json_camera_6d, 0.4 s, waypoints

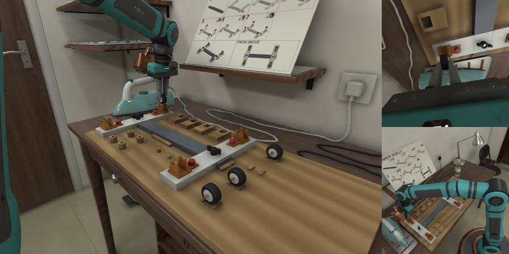R -114 -134 881, -9 86 49, -73 28 -62, 17. Camera 1084, -2 -92 -38
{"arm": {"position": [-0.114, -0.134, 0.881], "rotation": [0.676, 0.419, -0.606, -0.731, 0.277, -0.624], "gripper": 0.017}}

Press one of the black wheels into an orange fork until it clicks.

{"arm": {"position": [-0.114, -0.126, 0.885], "rotation": [0.676, 0.423, -0.603, -0.731, 0.283, -0.621], "gripper": 0.000}}
